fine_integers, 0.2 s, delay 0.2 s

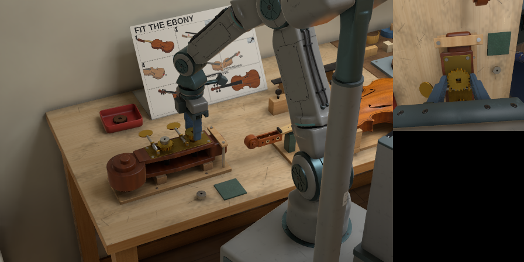R 503 -7 133, 1 -1 -100, -95 32 -1, 45. Base. Camera -615 969 1173, 61 -54 -57, -68 -74 -3
50267,-664,13320,-18373,25467,-195,4450,0,0,0

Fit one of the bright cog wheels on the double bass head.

50303,-744,12964,-18376,25468,-198,3451,-13,0,0
